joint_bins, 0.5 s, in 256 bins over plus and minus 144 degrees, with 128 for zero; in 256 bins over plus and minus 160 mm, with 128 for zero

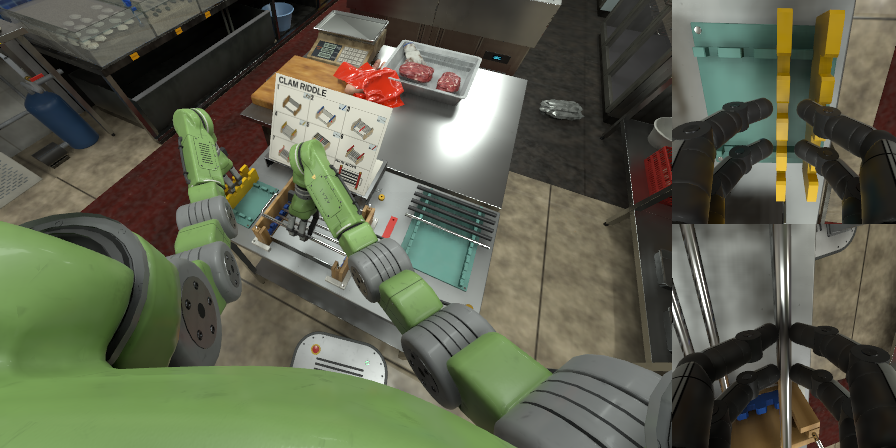R joints -42 33 24 42 141 142 5, 422 197 117, -31 8 -95, -92 23 32, 6, tips 18 -11 146, 18 11 146, -18 11 145, -18 -11 145. L joints 33 36 18 47 137 124 -1, 553 511 100, 1 0 -100, 24 97 0, 17, tips 18 17 146, 18 -17 147, -18 -17 147, -18 17 146. Torso joints 763. Base. Head 13 60. Camera 99 18 785, 49 11 -87, 23 -97 0

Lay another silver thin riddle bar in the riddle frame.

128 130 121 127 134 118 133 0 128 128 128 128 129 129 128 129 129 128 127 128 128 128 128 128 128 128 128 36 128 128 128 128 128 128 128 128 128 128 128 128 128 128 128 128 128 128
